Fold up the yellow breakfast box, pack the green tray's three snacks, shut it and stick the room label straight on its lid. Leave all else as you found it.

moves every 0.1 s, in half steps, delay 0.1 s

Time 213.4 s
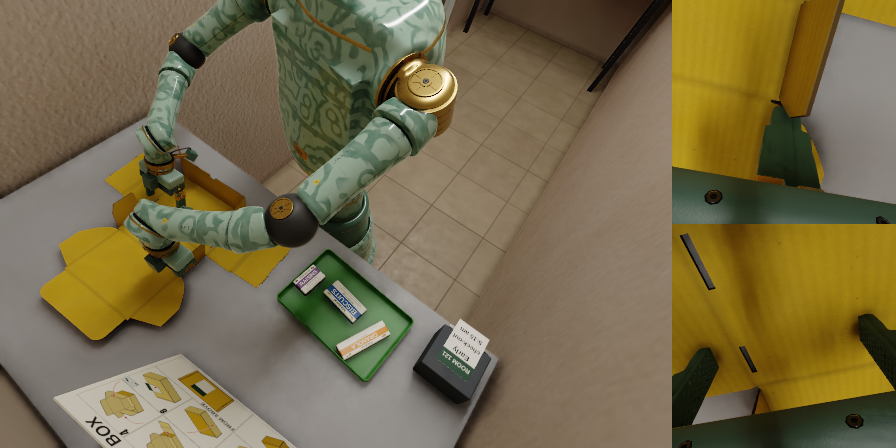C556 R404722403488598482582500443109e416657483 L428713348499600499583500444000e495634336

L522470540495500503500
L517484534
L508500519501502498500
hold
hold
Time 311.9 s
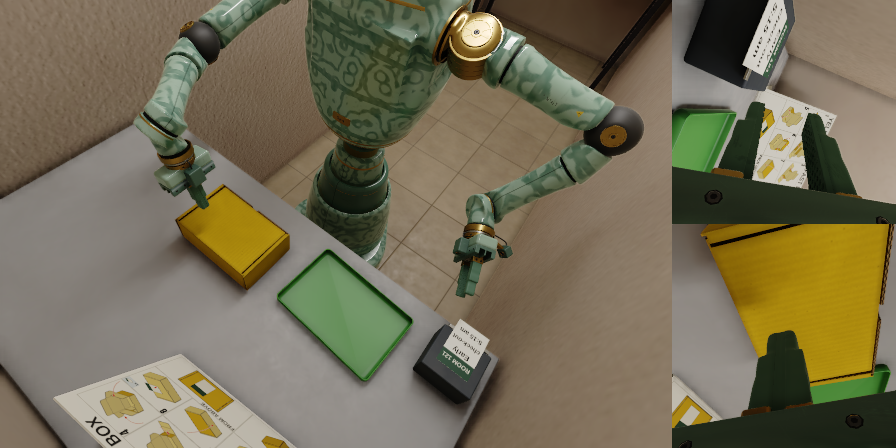C556 R441686378520597484563500578000e434635458 L593691328469524408501403474030e644613383

L553502481486504482500
L521500493
hold
hold
hold
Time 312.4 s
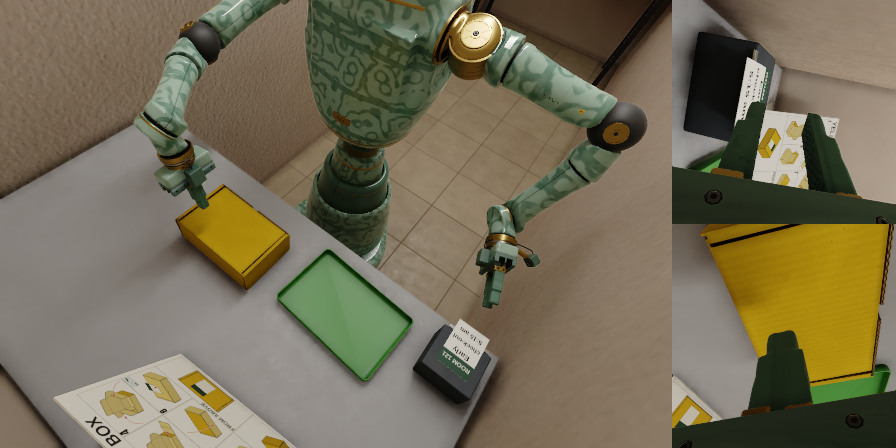C556 R441686378520597484563500578000e434635458 L605691324469520407487402484030e646612385

hold
L496500502
hold
hold
hold
L487532490
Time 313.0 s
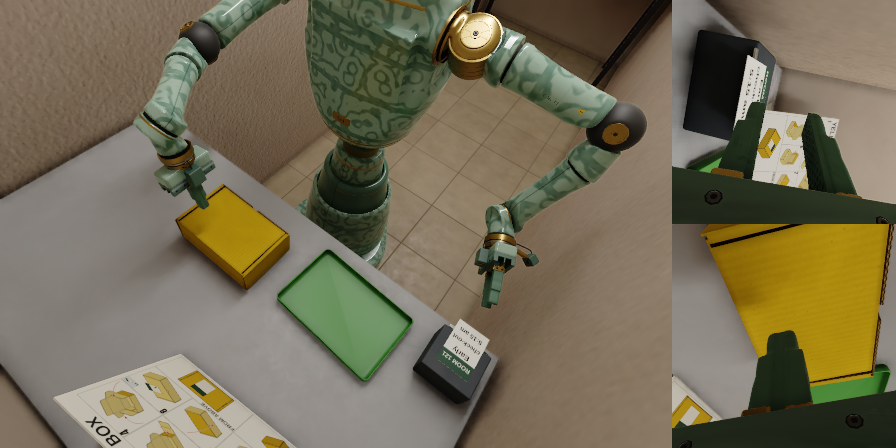C556 R441686378520597484563500578000e434635458 L604691324470520407487402484030e645613384

L476560479
L476558469
L482534465e474534482
L486514466
L491506470
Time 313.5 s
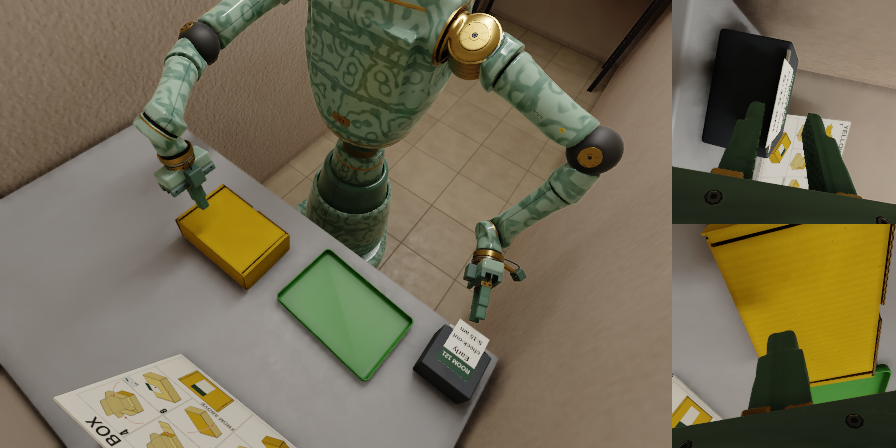C556 R440686378520597484563500578000e434634458 L600701319469519407487402484030e637622377

L493500479
L498500493
hold
L500498503500500500497
L500498500500500500496
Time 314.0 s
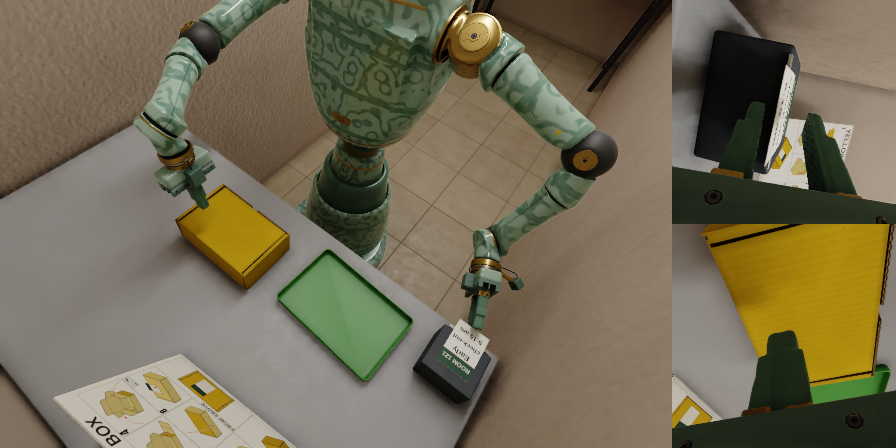C556 R441686378520597484563500578000e434634458 L598702314469520407487402484030e636623376

L500500500500500500497
hold
L502498501500500500497
hold
L500498500500500500497
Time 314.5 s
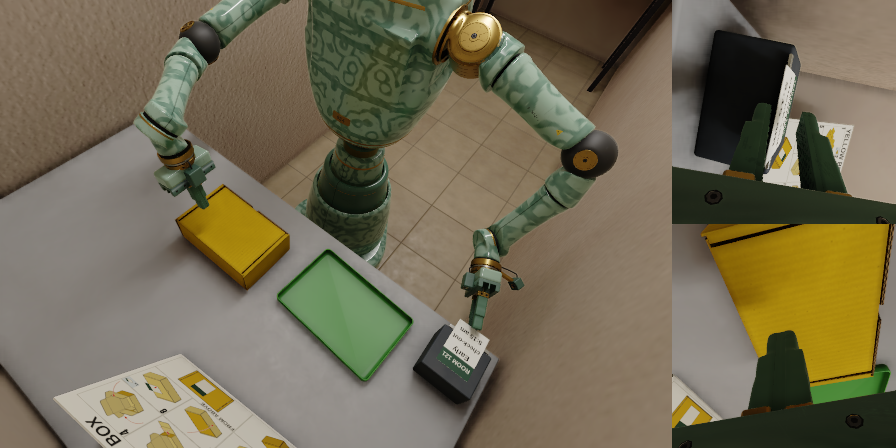C556 R441686378520597484563500578000e434634458 L598702314469520407487402484021e636623376

hold
L499500502500500500497
hold
L502500501500500500497
L502498501
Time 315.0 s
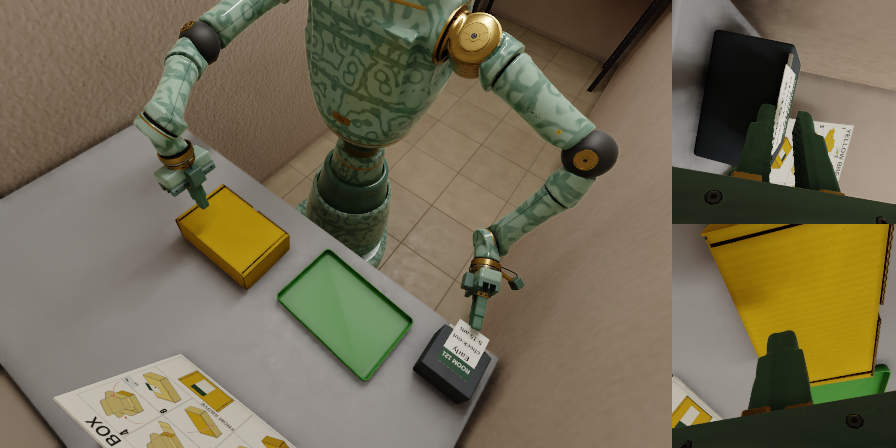C556 R441686378520597484563500578000e434634458 L598702314469520407487402483015e636623376

L500498500500500500497
hold
L500500500500500500497
hold
L502498501500500500497
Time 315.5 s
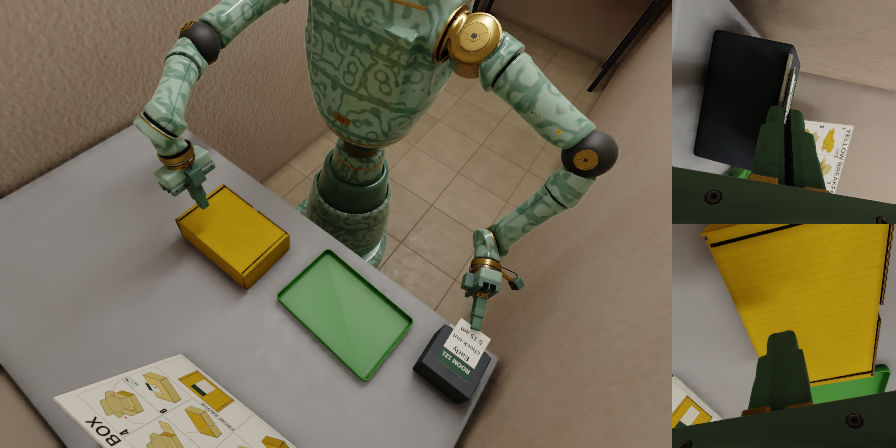C556 R441686378520597484563500578000e434634458 L598702314469520407487402483002e636623376

hold
hold
L500500503
hold
L500480503
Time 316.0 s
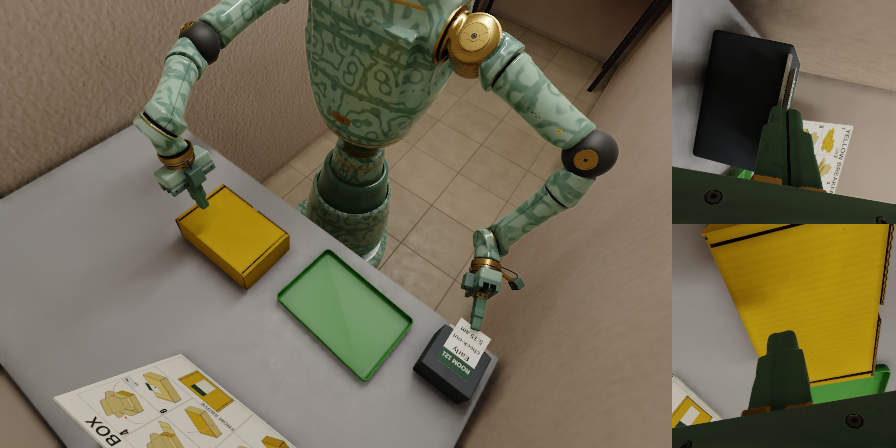C556 R441686378520597484563500578000e434634458 L598702314470520407487402483000e636623376

L502444507
L494418513
L477414520
L448436530
L418468542
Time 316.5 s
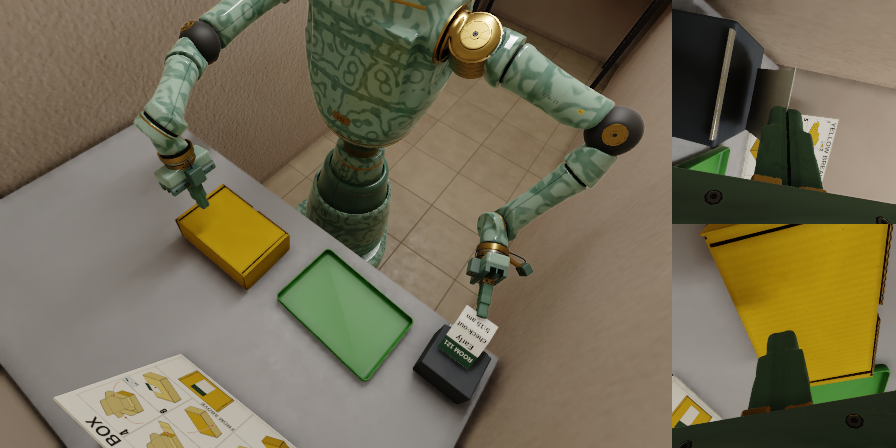C556 R441686378520597484563500578000e434634458 L595687317470520407487402483000e644613382

L402490550
L399500550
L399500550
L399500553e439550457
L399500553
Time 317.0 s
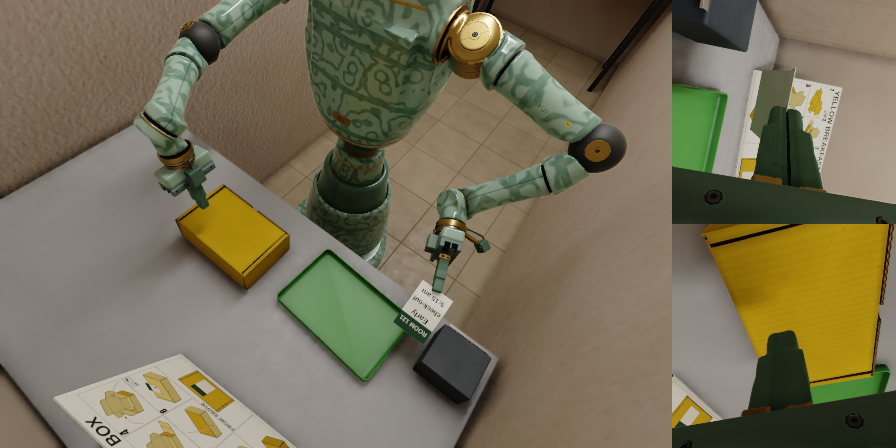C556 R441686378520597484563500578000e434634458 L570685330470520407487402483000e638619377

L399498550
L401500552
L401500552
L401500552499500502500e414570486
L401500552e410570495
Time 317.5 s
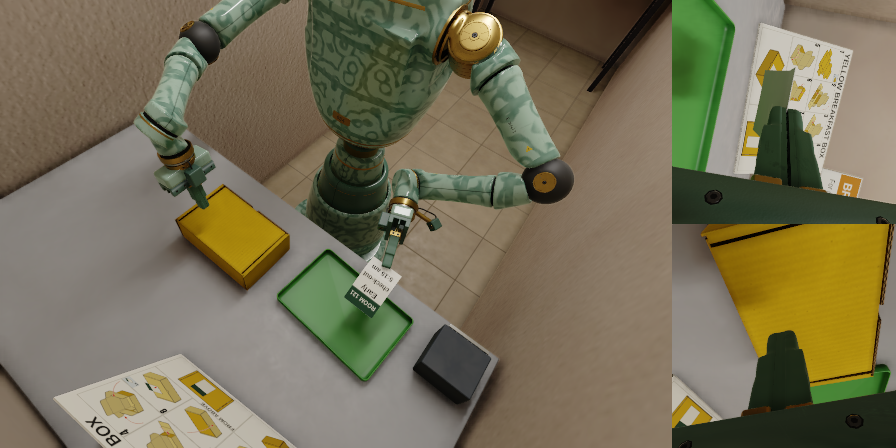C556 R441686378520597484563500578000e434634458 L543685343470520407487402483000e619635368

L401498552e409568505
L401498552e409566512
L401500552500500500500e407564521
L399500553e404560528
L401498552e404550534
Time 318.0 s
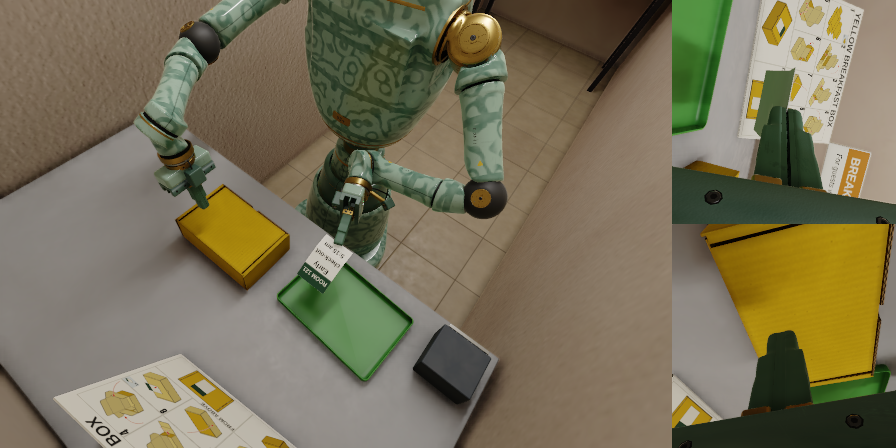C556 R441686378520597484563500578000e434635458 L517685356470520407487402483000e595653370

L401500552e403542538
L402500553e404534541
L401500554e403528546
L399498553e403518548
L401498552e404508551
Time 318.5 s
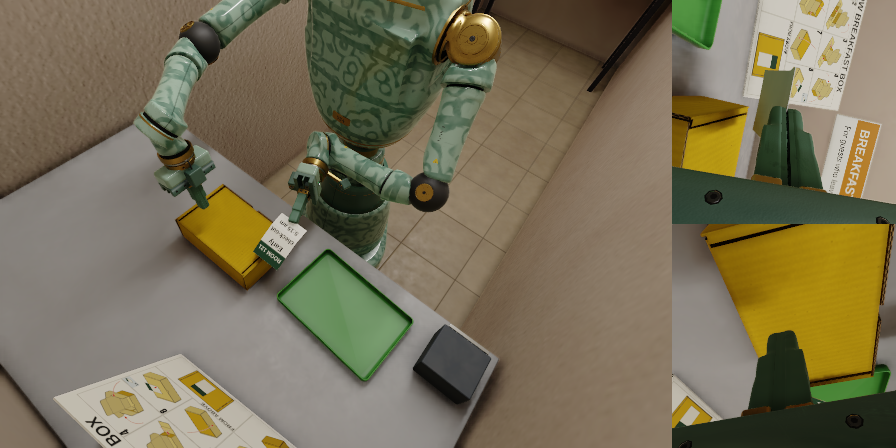C556 R441686378520597484563500578000e434635458 L491685370470520407487402483000e570664380

L402498550e405498553
L401500552e405492555
L405508550e409486558
L413522546e418480562
L436524533e440482550
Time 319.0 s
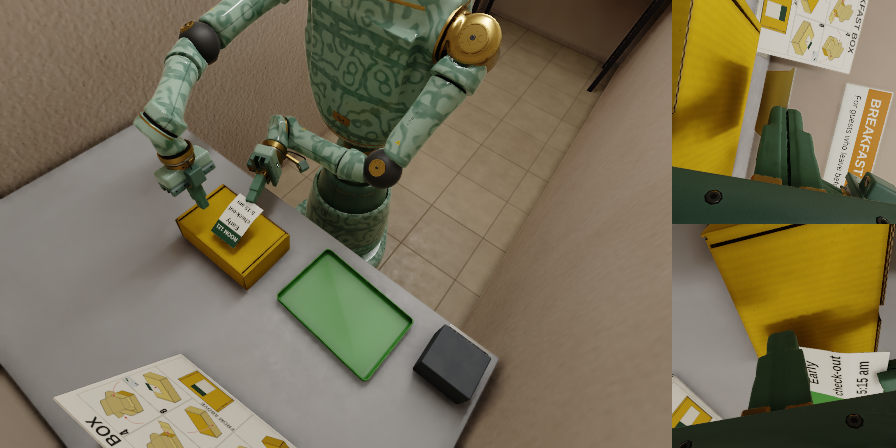C556 R440686378520597484563500578000e434635458 L465686383471520406487402484000e544664395

L470514515e471490523
hold
L501500498
hold
R507512491 L502502501
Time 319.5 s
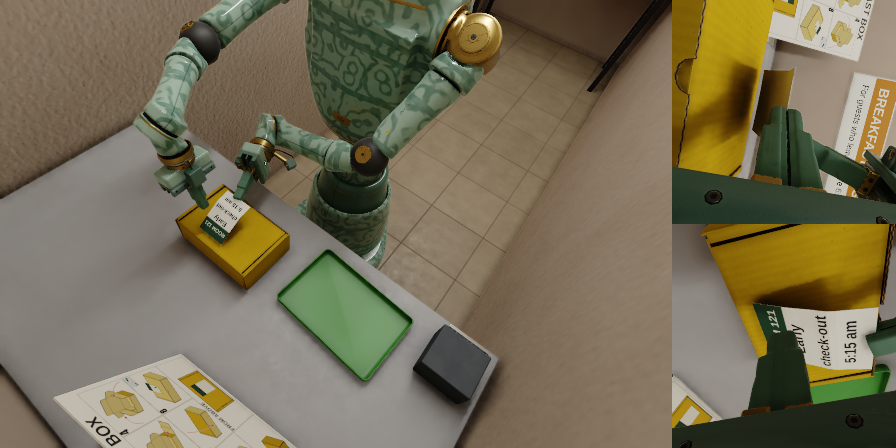C556 R441686378520597484563500578000e434634458 L459689386470520407487402483000e536661402

R521536470500502500500 L503510500
R529554460 L503514500
R530558462 L503514500
R521548473 L503514502
R510534487 L502514504500502500500
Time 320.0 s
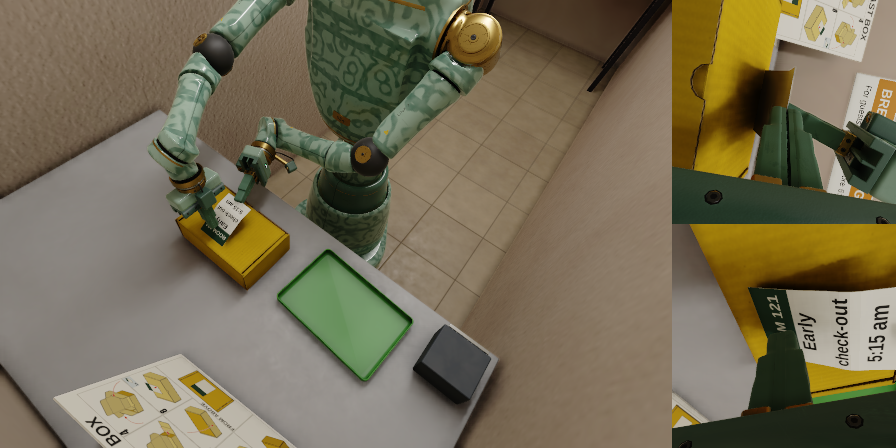C556 R446697370521597484563499578000e443636451 L459692386470520407487402483000e537662403

R504526495 L502514504
R501524498 L502514501
R500520500 L502514501
L502514501500502500500
L502512501
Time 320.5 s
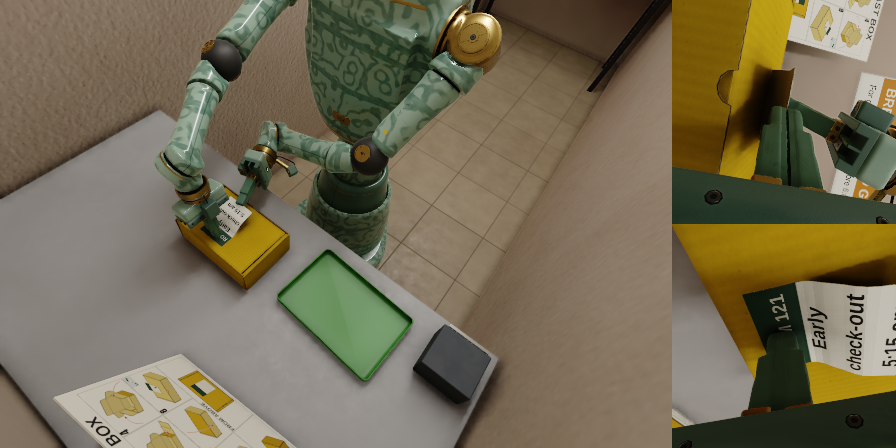C556 R447703369520597483563500577000e448638448 L459695386469520407487402484000e537663404

L500508500
hold
hold
hold
L500500500500500500500
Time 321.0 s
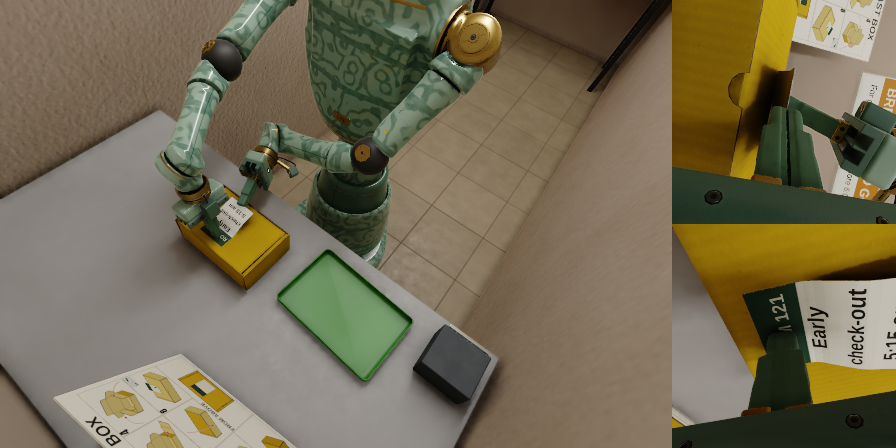C556 R447703369520597483563500577000e448638448 L460697387469519407487402484000e537663404

hold
hold
hold
L500498500500500500516
hold
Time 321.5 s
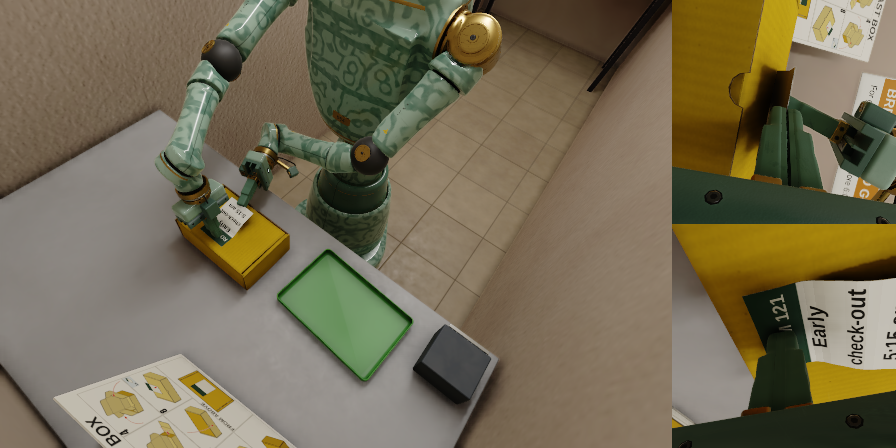C556 R447703369520597483563500577000e448638448 L460697387469519407487402484001e537663405

L500500500
hold
L502498507
L508494522501502498500
L519490530500504500500
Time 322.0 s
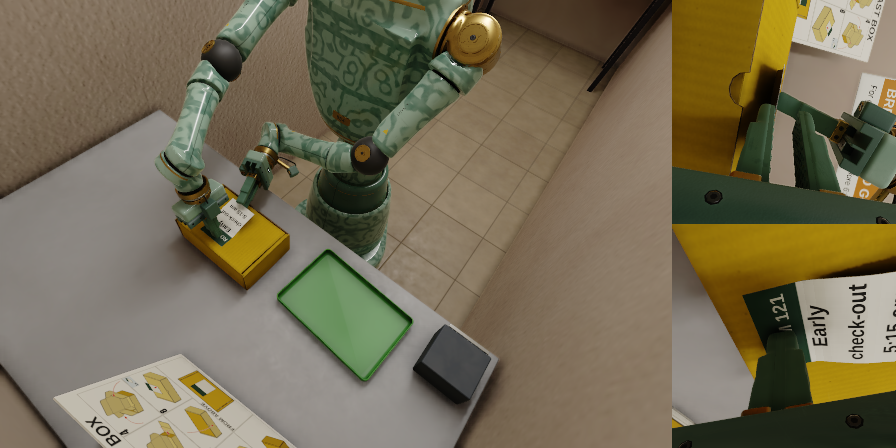C556 R447703369520597483563500577000e448638448 L460697388469519407487402484016e537663405

L537484524502508501500
L556482503502512501500
L570478482502516504500
L579476471502520504500e584492413
L583474466502522504500e586478407
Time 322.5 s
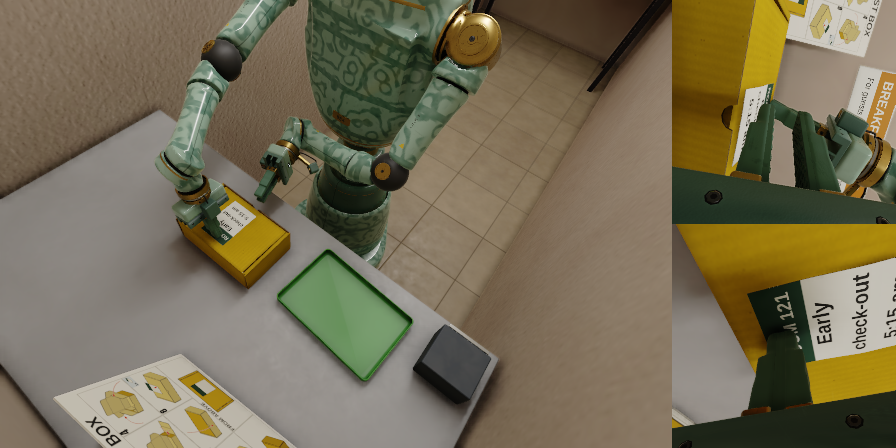C556 R447703369520597483563500577000e448638448 L473692390459521411487402483016e549668397

L569478470500518503500e572474425
L539488483
hold
hold
R519486525
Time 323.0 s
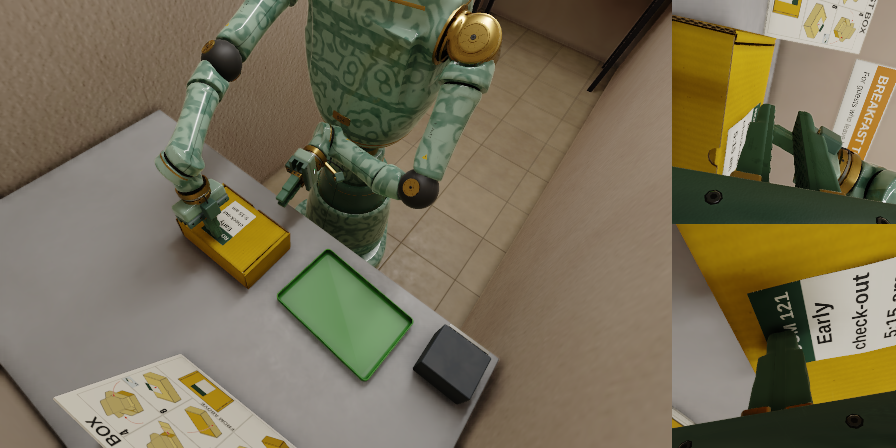C556 R447703369520597483563500577000e448638448 L485689385449521416487402484016e564663382

R538472548500500500530
R544478557 L500498500500500500500
R540500552
R526520531
R510528513
